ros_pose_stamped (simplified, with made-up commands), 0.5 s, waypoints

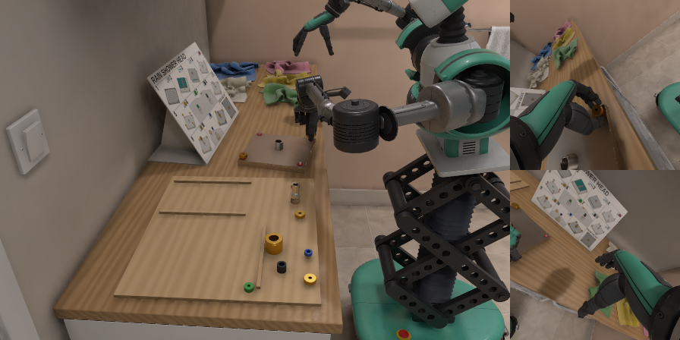R 399 -328 239, 0 0 -100, 100 0 0, 96, tips 15 -12 123, 21 106 124, 4 106 125, -13 107 122, -28 104 102. L 405 -89 39, 0 0 -100, -1 100 0, 23, tips 15 -29 124, 25 -66 126, 6 -67 125, -10 -43 56, -22 -42 51. Base. Camera 447 1185 625, 10 -87 -49, -100 -9 -3
right_pose: {position: {x: 0.3994, y: -0.3279, z: 0.2386}, orientation: {x: -0.707, y: -0.707, z: 0.000, w: 0.002}}
right_gripper: {position: 0.0960}
right_thumb: {thumb_x: 0.0150, thumb_y: -0.0120, thumb_z: 0.1231}
right_index: {index_x: 0.0211, index_y: 0.1057, index_z: 0.1242}
right_middle: {middle_x: 0.0040, middle_y: 0.1063, middle_z: 0.1253}
right_ring: {ring_x: -0.0125, ring_y: 0.1067, ring_z: 0.1216}
right_little: {little_x: -0.0281, little_y: 0.1044, little_z: 0.1022}
left_pose: {position: {x: 0.4052, y: -0.0893, z: 0.0389}, orientation: {x: 0.006, y: -1.000, z: -0.001, w: 0.001}}
left_gripper: {position: 0.0230}
left_thumb: {thumb_x: 0.0146, thumb_y: -0.0286, thumb_z: 0.1239}
left_index: {index_x: 0.0249, index_y: -0.0665, index_z: 0.1263}
left_middle: {middle_x: 0.0056, middle_y: -0.0668, middle_z: 0.1255}
left_ring: {ring_x: -0.0099, ring_y: -0.0431, ring_z: 0.0557}
left_little: {little_x: -0.0218, little_y: -0.0415, little_z: 0.0511}
base: {forward: 0.0000, left: 0.0000, turn_left: 0.000}

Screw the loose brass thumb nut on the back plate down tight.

right_pose: {position: {x: 0.3996, y: -0.3277, z: 0.2387}, orientation: {x: -0.707, y: -0.707, z: 0.000, w: 0.002}}
left_pose: {position: {x: 0.4044, y: -0.0910, z: 0.0384}, orientation: {x: 0.475, y: -0.880, z: -0.002, w: 0.004}}
left_gripper: {position: 0.0249}
left_thumb: {thumb_x: 0.0147, thumb_y: -0.0269, thumb_z: 0.1237}
left_index: {index_x: 0.0248, index_y: -0.0682, index_z: 0.1252}
left_middle: {middle_x: 0.0056, middle_y: -0.0665, middle_z: 0.1246}
left_ring: {ring_x: -0.0099, ring_y: -0.0421, ring_z: 0.0567}
left_little: {little_x: -0.0212, little_y: -0.0409, little_z: 0.0514}
